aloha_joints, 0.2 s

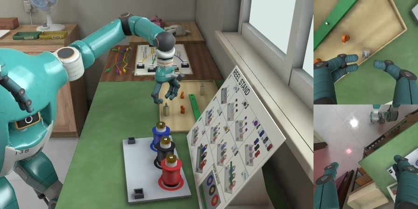R joints 163 85 -84 111 132 -111 -23, 379 -223 280, 0 0 -100, 0 100 0, 126, tips 0 -75 146, 12 74 147, -12 74 147. L joints 110 112 -71 118 -73 88 -67, 424 404 65, 0 -1 -100, -16 -99 1, 31, tips 0 25 130, 12 -24 131, -12 -24 131. Torso joints 292. Base. Camera 1009 -551 628, -49 74 -46, 84 54 -2
[1.924, 1.963, -1.238, 2.051, -1.276, 1.533, -1.162, 0.25, 0.000, 0.025, 0.130, 0.012, -0.024, 0.131, -0.012, -0.024, 0.131, 2.850, 1.490, -1.457, 1.941, 2.300, -1.931, -0.396, 1.00, 0.000, -0.075, 0.146, 0.012, 0.074, 0.147, -0.012, 0.074, 0.147, 0.292, 0.000, 0.000, 0.000]

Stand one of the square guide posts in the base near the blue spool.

[1.879, 1.961, -1.264, 2.070, -1.308, 1.465, -1.158, 0.23, 0.000, 0.025, 0.129, 0.012, -0.023, 0.130, -0.012, -0.023, 0.130, 2.850, 1.490, -1.457, 1.941, 2.300, -1.931, -0.396, 1.00, 0.000, -0.075, 0.146, 0.012, 0.074, 0.147, -0.012, 0.074, 0.147, 0.292, 0.000, 0.000, 0.000]
